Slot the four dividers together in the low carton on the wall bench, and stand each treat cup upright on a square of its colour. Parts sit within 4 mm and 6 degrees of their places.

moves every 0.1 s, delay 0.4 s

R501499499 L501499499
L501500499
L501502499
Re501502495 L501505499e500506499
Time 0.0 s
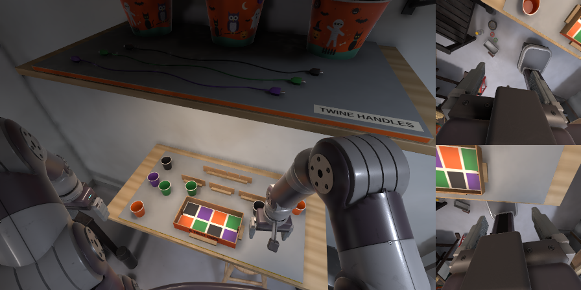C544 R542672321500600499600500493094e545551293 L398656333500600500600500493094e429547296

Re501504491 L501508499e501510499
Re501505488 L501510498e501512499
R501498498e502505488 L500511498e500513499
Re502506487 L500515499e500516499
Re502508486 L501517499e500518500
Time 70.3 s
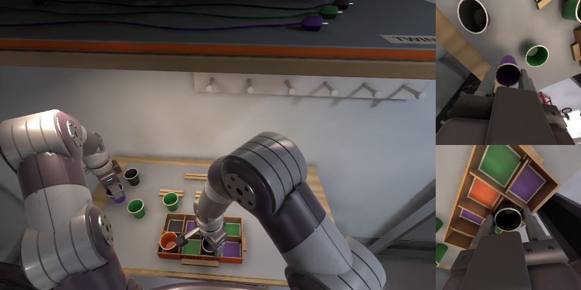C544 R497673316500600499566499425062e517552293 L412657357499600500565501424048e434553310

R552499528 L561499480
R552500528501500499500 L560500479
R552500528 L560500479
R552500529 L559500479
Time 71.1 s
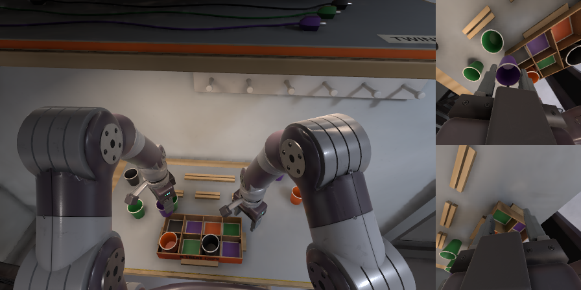C544 R527666334499600499566500425062e537548300 L460654341499600501565501424048e458542298

R551499529 L503510498
R550499528
R549499527
R545499525
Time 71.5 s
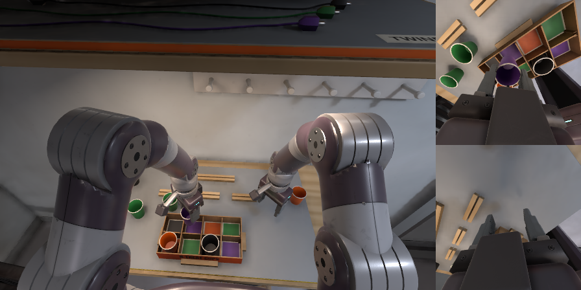C544 R549666346498600499566501425062e549551306 L479657335499600500566501425048e466543296

R533499519
R521500512
R509499505
R503499501
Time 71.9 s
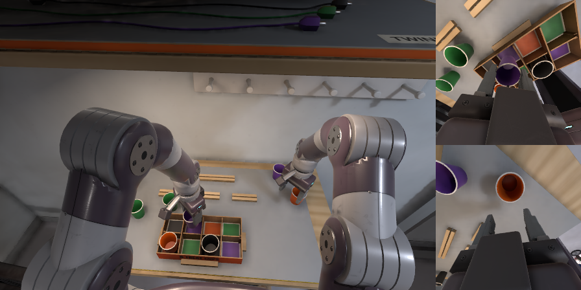C544 R571666358499600500566500425062e561557312 L480659335500600500566500425048e467544298

hold
hold
hold
R499499499
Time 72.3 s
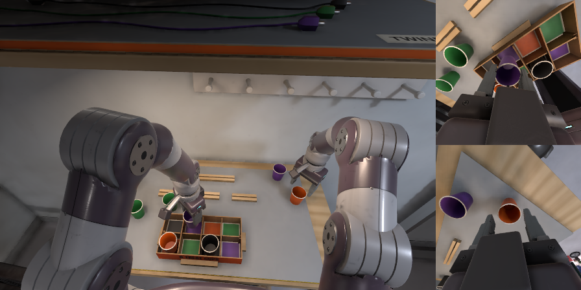C544 R581667364499600500566500425062e566561314 L480659334500600500566500425048e467544298

R498499499 L499500499
L498500499
R498498499
hold
hold
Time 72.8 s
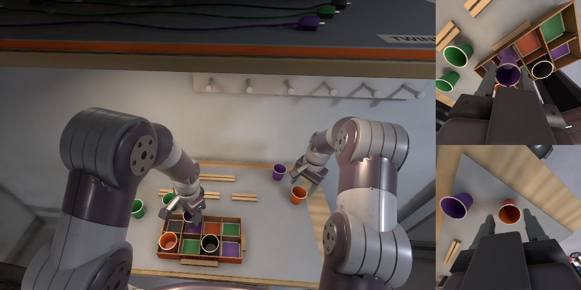C544 R581667364500600500566500425062e566561315 L480659335500600500566500425048e467544298

hold
R499508497 L500506499
R498516495500500500497 L500514499501500501500
R498519496 L500522499
R499516499500500500497 L500526499
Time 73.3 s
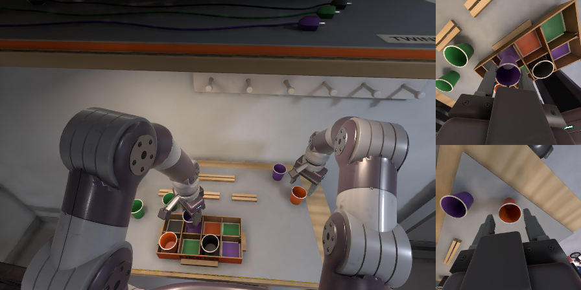C544 R580666364500600500566500425062e566561315 L479659335500600500566500425048e467544298

R499510499 L499522499
R499503499500500500497 L499515499
hold
R500499499501500500497 L499501498501501500500
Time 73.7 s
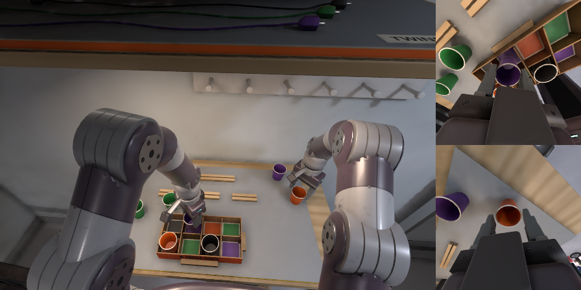C544 R580672363500600500566500425059e566564316 L479665335499600500566501425048e469547302

R500499499
hold
hold
hold
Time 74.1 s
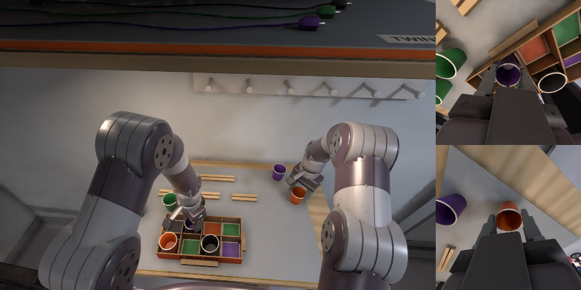C544 R580675362500600499566500425053e566565317 L479672335499600500566501425048e470552306

R499499499500500500497
R499499499500500500496
R500499499500500499509
R500499499500500499497
R499499499500500500496
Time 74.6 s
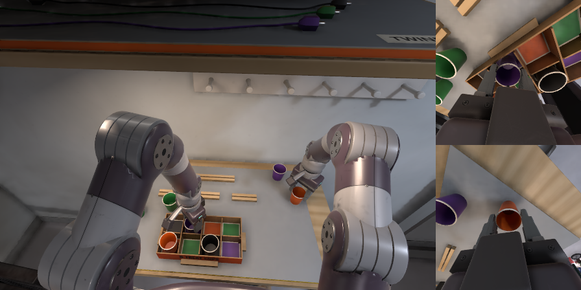C544 R580675362500600500566500425051e567565317 L479672334499600501565502424048e470552306

R499499499500500500509
R500499499500500500497
hold
hold
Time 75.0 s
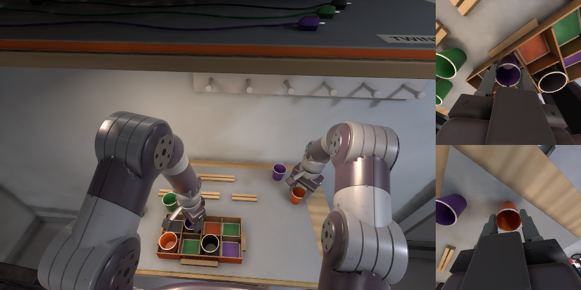C544 R580675362500600500566500425049e566565317 L479672334499600501565502424048e470552306

R499499499500500500496
R499499499500500500509
R499499500500500500497
R500499500500500500496
R500499499500500500509
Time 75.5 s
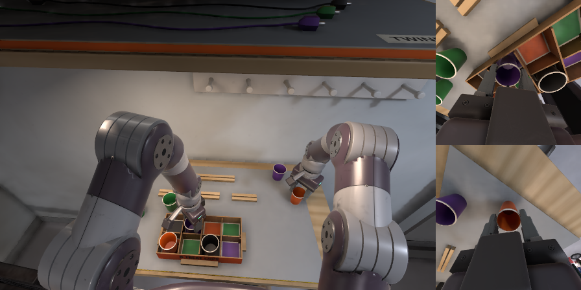C544 R580675362500600500566500425047e566565317 L479672334499600501565502424048e470552306

R500499499500500500509
hold
R499499499
hold
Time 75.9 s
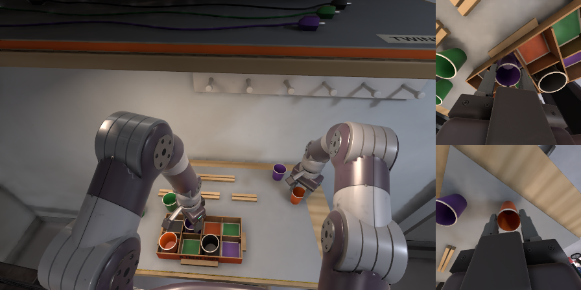C544 R580675363500600500566500425045e566565317 L479672334499600501565502424048e470552306

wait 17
R499490499 L500500499500500500514
R497480498
R487468494
R474460489 L499498499
R459464483 L499492499
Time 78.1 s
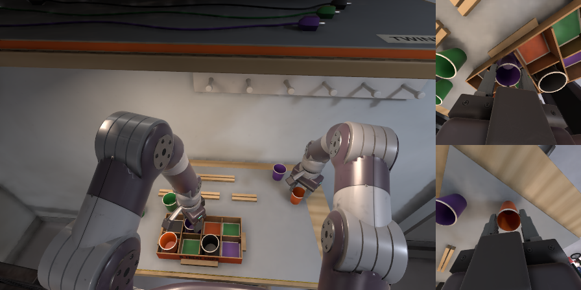C544 R580675362500600500566500425046e566565317 L479672334499600501565502424048e470552306

R447474479 L497486500
R442485478 L488485503
R440492477 L476487507
R439497477 L462491510
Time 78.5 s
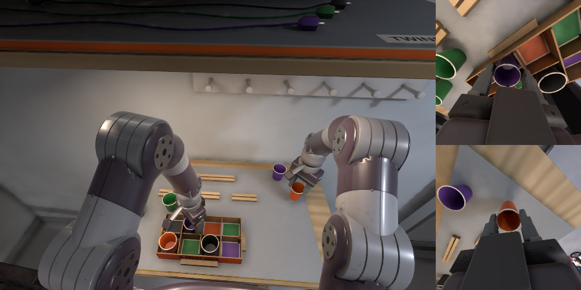C544 R574663360500600500566500425046e562557311 L479672334498600501565502424062e470552306

R439498476 L451495513
R439499476 L446497515500500500500
R439500476 L445498515500500500500
R439500476500499502500 L445498515500500500500
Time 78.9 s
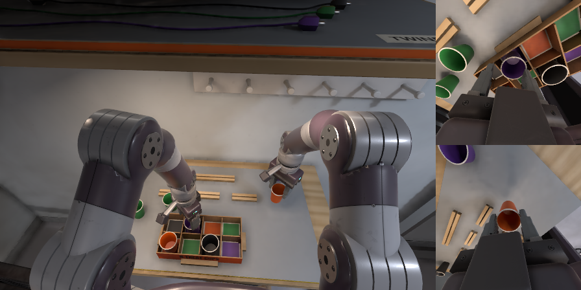C544 R552655352501600500566499425046e550548303 L474667336499600501565502424062e466548304

R440501476 L446497515
R443504477 L449498514
R448508479 L453498513500500501500
R463512484 L465498509
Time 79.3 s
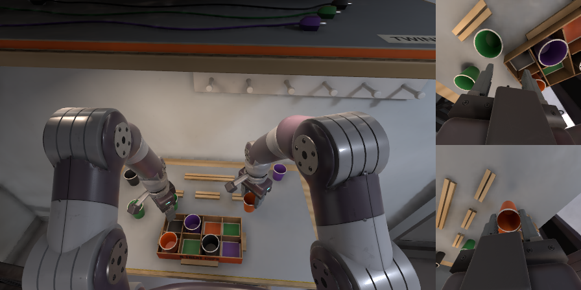C544 R526655343501600500566499425046e538546298 L453665343500600501565500424062e454548306

R479513491 L478498505
R493509495 L491499502
L498499501
hold
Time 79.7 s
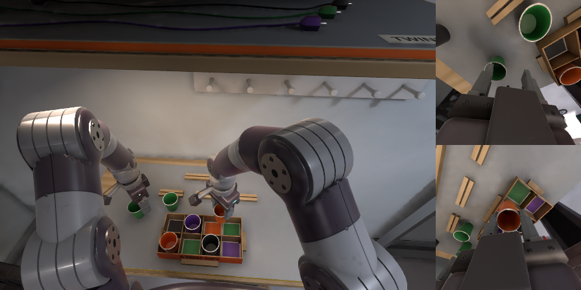C544 R503657335501600500566499425046e526547294 L432664349501600500565500424062e443551309

R500499499
hold
hold
R502500499 L502499499
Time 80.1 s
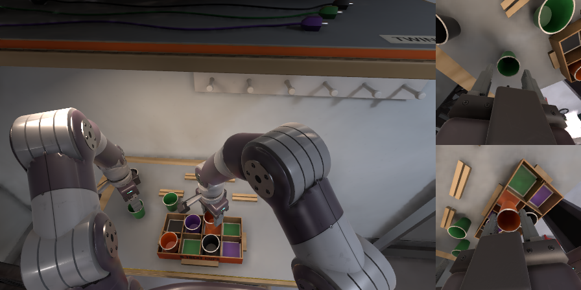C544 R497661332500600500566500425046e523549295 L426664351500600500565500424062e440552310

hold
R502499499 L502498499
hold
hold
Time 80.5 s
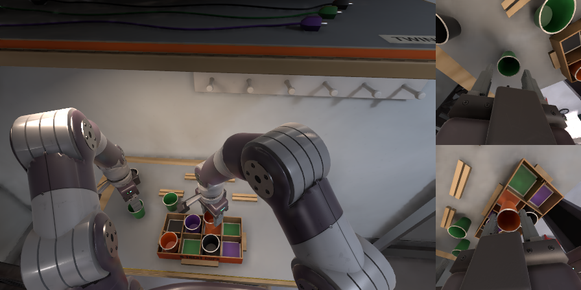C544 R497661332500600500566500425046e522549295 L426664351500600500565500424062e440552310

hold
R501507500 L500508499
R501515499e493506511 L500517499500500500497e498505504
R501523499499500500500 L500521499e496514511
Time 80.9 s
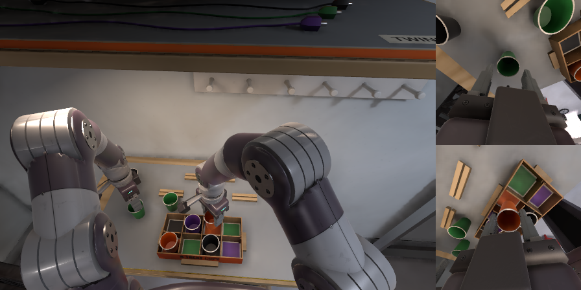C544 R497661332500600500566500425046e523549295 L426664351500600500565500424062e440552310

R501527499 L500519500500500500497e496513511
R501523499 L501511499e497508506
R501514499 L501502498500500500497e499502502
R501506498 Le500500500
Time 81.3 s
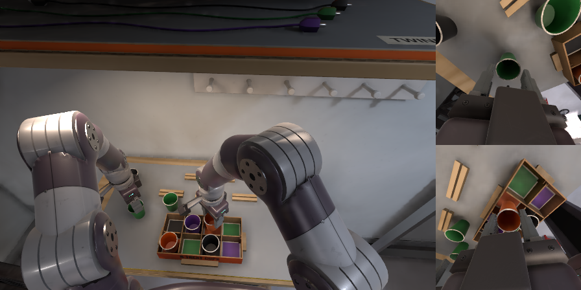C544 R497666332500600499566499425046e521551297 L426670351500600500565500424059e439555312

L501499499500500500497
hold
hold
hold
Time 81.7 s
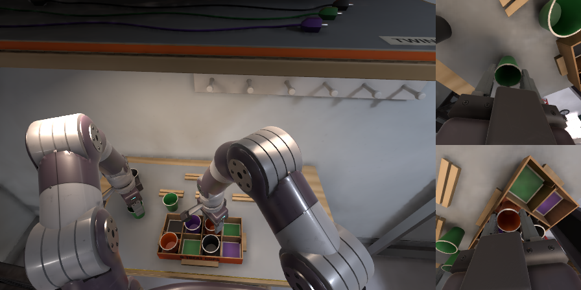C544 R498674332500600498566499425047e518557302 L426674350500600500565500424053e438558314

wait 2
L501498499501500500497
L501499499501500500496
L501499499500500500509
L501499499500500501497
